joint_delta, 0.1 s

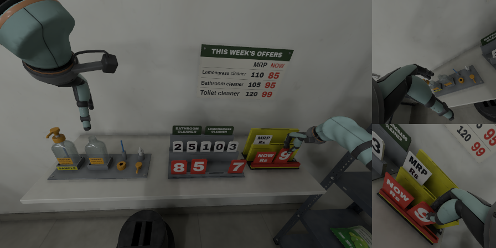R joints -28 78 43 84 105 -74 23, 346 -678 105, 1 7 -100, 93 -38 -2, 1, tips 13 32 104, 17 45 105, 3 45 105. L joints 135 46 -91 93 -113 93 -132, 498 9 338, 0 0 -100, -100 0 0, 81, tips 13 10 103, 18 -89 104, 3 -90 105. Torso joints 245. Base. Camera 140 -46 507, 74 -42 -53, -46 -88 6

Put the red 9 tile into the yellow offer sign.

R497501491514475511511499t501511495i500493497m500496498 B500500500
